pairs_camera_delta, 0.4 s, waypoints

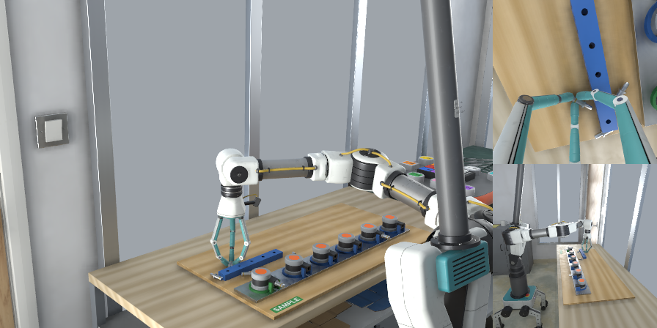R -44 280 1617, -1 96 27, -5 27 -96, 7, tips 0 -9 198, 9 4 199, -10 5 199. Base. Camera 742, 1 -96 -28

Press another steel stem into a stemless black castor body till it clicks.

position x=+0 y=-12 z=-3 rotation rx=+0.1 ry=+0.1 rz=-0.2 grip=-7 thumb thumb_x=+0 thumb_y=+9 thumb_z=-3 index index_x=-15 index_y=-7 index_z=-6 middle middle_x=+15 middle_y=-8 middle_z=-5 | base forward=+0 left=+0 turn_left=+0.0
